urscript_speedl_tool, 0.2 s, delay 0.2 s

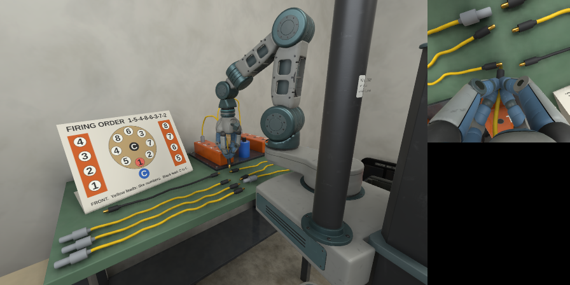R 52 271 773, 0 100 0, -86 0 51, 2, tips 0 -8 160, 11 0 160, 0 14 158, -13 0 159. Base. Camera 355, -1 27 96, 100 5 0

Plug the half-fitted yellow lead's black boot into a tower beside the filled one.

speedl(in_tool([-0.137, 0.120, -0.178, -0.34, -0.57, 0.17]), a=5)
rq_move(255)
set_thumb([0.000, 0.000, 0.000])
set_index([0.000, 0.000, 0.000])
set_middle([0.000, 0.000, 0.000])
set_ring([0.000, 0.000, 0.000])
set_base([0.000, 0.000, 0.00])
